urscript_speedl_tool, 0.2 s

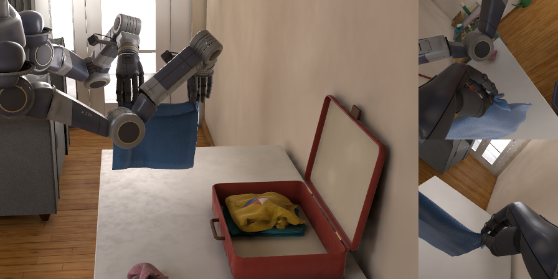R -34 565 1834, -2 99 14, -13 -14 98, 0, tips 17 46 122, 22 58 126, 4 53 124, -12 49 121, -27 51 110. L -232 565 1808, 2 99 -14, -13 14 98, 0, tips 14 -46 121, 27 -54 125, 4 -58 126, -13 -51 122, -27 -52 109. Base. Camera 858, 1 35 94, 100 -2 0

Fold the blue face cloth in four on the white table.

speedl(in_tool([0.000, 0.000, 0.000, 0.00, 0.00, 0.00]), a=5) # right
rq_move(255) # right
set_thumb([0.000, 0.000, 0.000]) # right
set_index([0.000, 0.000, 0.000]) # right
set_middle([0.000, 0.000, 0.000]) # right
set_ring([0.000, 0.000, 0.000]) # right
set_little([0.000, 0.000, 0.000]) # right
speedl(in_tool([0.000, 0.000, 0.000, 0.00, 0.00, 0.00]), a=5) # left
rq_move(255) # left
set_thumb([0.000, 0.000, 0.000]) # left
set_index([0.000, 0.000, 0.000]) # left
set_middle([0.000, 0.000, 0.000]) # left
set_ring([0.000, 0.000, 0.000]) # left
set_little([0.000, 0.000, 0.000]) # left
set_base([0.000, 0.000, 0.00])
